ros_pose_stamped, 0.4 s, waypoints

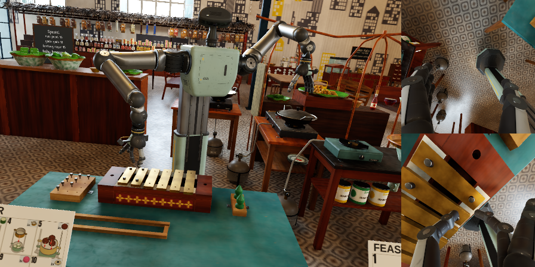R 299 -470 944, -6 -3 -100, -94 -34 6, 30, tips 0 -28 147, 23 102 129, 0 20 146, -23 102 129. L 315 463 1305, 0 0 -100, 0 -100 0, 126, tips 0 76 145, 23 -74 147, 0 -74 147, -23 -74 147. Base. Camera 1542 -759 1517, -85 43 -31, 42 90 9
right_pose: {position: {x: 0.2995, y: -0.4701, z: 0.9440}, orientation: {x: 0.818, y: -0.575, z: -0.016, w: 0.028}}
right_gripper: {position: 0.0296}
right_thumb: {thumb_x: 0.0000, thumb_y: -0.0277, thumb_z: 0.1469}
right_index: {index_x: 0.0230, index_y: 0.1025, index_z: 0.1294}
right_middle: {middle_x: 0.0000, middle_y: 0.0196, middle_z: 0.1465}
right_ring: {ring_x: -0.0230, ring_y: 0.1021, ring_z: 0.1293}
left_pose: {position: {x: 0.3148, y: 0.4627, z: 1.3050}, orientation: {x: 1.000, y: 0.000, z: -0.002, w: 0.000}}
left_gripper: {position: 0.1261}
left_thumb: {thumb_x: 0.0000, thumb_y: 0.0757, thumb_z: 0.1449}
left_index: {index_x: 0.0230, index_y: -0.0741, index_z: 0.1465}
left_middle: {middle_x: 0.0000, middle_y: -0.0741, middle_z: 0.1465}
left_ring: {ring_x: -0.0230, ring_y: -0.0741, ring_z: 0.1465}
base: {forward: 0.0000, left: 0.0000, turn_left: 0.000}

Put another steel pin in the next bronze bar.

right_pose: {position: {x: 0.2817, y: -0.6159, z: 0.9258}, orientation: {x: 0.807, y: -0.590, z: -0.020, w: 0.035}}
right_gripper: {position: 0.0240}
right_thumb: {thumb_x: 0.0000, thumb_y: -0.0217, thumb_z: 0.1449}
right_index: {index_x: 0.0230, index_y: 0.1025, index_z: 0.1295}
right_middle: {middle_x: 0.0000, middle_y: 0.0197, middle_z: 0.1464}
right_ring: {ring_x: -0.0230, ring_y: 0.1022, ring_z: 0.1292}
left_pose: {position: {x: 0.3136, y: 0.4624, z: 1.3053}, orientation: {x: 1.000, y: 0.000, z: -0.001, w: 0.000}}
